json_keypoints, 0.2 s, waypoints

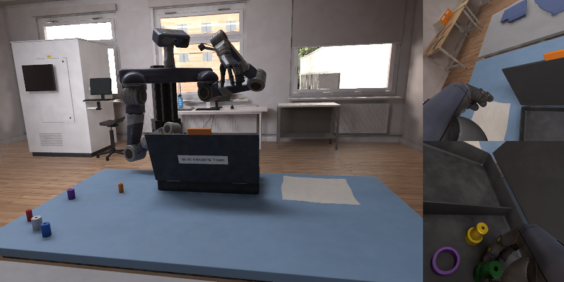R 405 -43 36, 0 0 -100, 98 21 0, 16, tips 16 30 124, 25 61 125, 6 62 125, -10 43 55, -22 42 51. L 466 136 444, 0 0 -100, -100 0 0, 96, tips 15 12 123, 21 -106 124, 4 -106 125, -13 -107 122, -28 -104 102. Base. Camera 1601 -458 470, -89 40 -21, 41 91 -3
{"right": {"points": [404.0, -43.0, 156.1, 386.9, -46.5, 36.1, 422.3, -39.1, 36.2], "thumb": [15.7, 30.2, 124.1], "index": [24.5, 61.1, 125.3], "middle": [6.1, 61.7, 125.1], "ring": [-10.0, 43.0, 55.5], "little": [-22.0, 42.3, 50.7]}, "left": {"points": [466.7, 136.5, 563.6, 408.4, 136.4, 443.7, 524.4, 136.5, 443.4], "thumb": [15.0, 12.0, 123.1], "index": [21.1, -105.7, 124.2], "middle": [4.0, -106.2, 125.3], "ring": [-12.6, -106.9, 121.5], "little": [-28.2, -104.4, 102.2]}, "base": [0.0, 0.0, 0.000]}

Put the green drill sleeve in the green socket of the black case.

{"right": {"points": [403.9, -42.9, 154.9, 393.3, -45.0, 34.8, 415.2, -40.4, 34.9], "thumb": [15.7, 31.7, 123.6], "index": [24.0, 60.6, 124.8], "middle": [6.1, 61.2, 124.6], "ring": [-10.1, 43.2, 55.2], "little": [-21.7, 42.2, 50.8]}, "left": {"points": [466.6, 135.9, 563.6, 408.3, 136.1, 443.8, 524.3, 136.1, 443.5]}, "base": [0.0, -0.1, 0.000]}
